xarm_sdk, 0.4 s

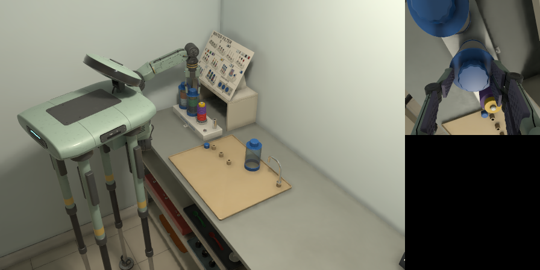R 738 143 211, 0 -1 -100, 75 -66 0, 57. Base. Camera -617 -1264 1243, 59 57 -57, 70 -72 0
arm.set_servo_cartesian([737.6, 142.7, 211.3, 179.8, 0.4, 48.9])
arm.set_gripper_position(401)
base.move(0.0, 0.0, 0.0)

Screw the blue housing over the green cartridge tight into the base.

arm.set_servo_cartesian([737.6, 142.5, 211.5, 179.8, 0.3, 102.3])
base.move(-0.1, -0.2, 0.0)
